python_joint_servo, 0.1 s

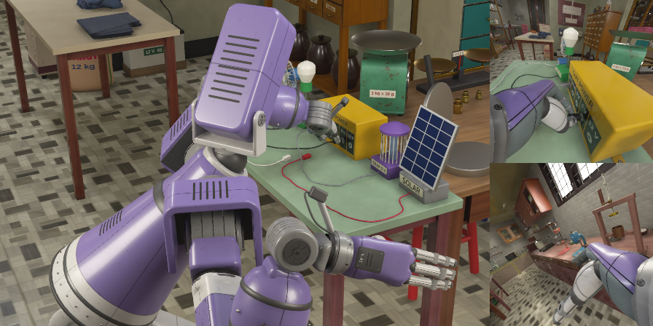R joints 40 58 62 133 79 -89 78, 424 -379 330, 64 60 -49, 73 -68 12, 96, tips 15 -12 123, 21 106 124, 4 106 125, -13 107 122. L joints 87 93 -66 92 -143 67 -33, 467 693 51, 56 27 -78, 43 -90 0, 0, tips 14 -42 122, 15 -63 126, 7 -45 63, -10 -43 56. Torso joints 223. Base. Camera 118 -1437 1030, 3 90 -44, 100 -5 -3
right.servo_j([0.700, 1.005, 1.087, 2.326, 1.377, -1.551, 1.357])
right.gripper.move(0.096)
right.move_thumb(0.015, -0.012, 0.123)
right.move_index(0.021, 0.106, 0.124)
right.move_middle(0.004, 0.106, 0.125)
right.move_ring(-0.013, 0.107, 0.122)
left.servo_j([1.526, 1.630, -1.159, 1.601, -2.495, 1.174, -0.571])
left.gripper.move(0.000)
left.move_thumb(0.014, -0.042, 0.122)
left.move_index(0.015, -0.063, 0.126)
left.move_middle(0.007, -0.045, 0.063)
left.move_ring(-0.010, -0.043, 0.056)
torso.move(0.223)
base.move(0.000, 0.000, 0.000)

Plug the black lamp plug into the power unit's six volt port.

right.servo_j([0.700, 1.006, 1.086, 2.327, 1.376, -1.550, 1.358])
left.servo_j([1.523, 1.636, -1.162, 1.602, -2.495, 1.155, -0.576])
left.move_thumb(0.026, -0.076, 0.102)
left.move_index(0.027, -0.016, 0.098)
base.move(0.000, 0.000, 0.001)
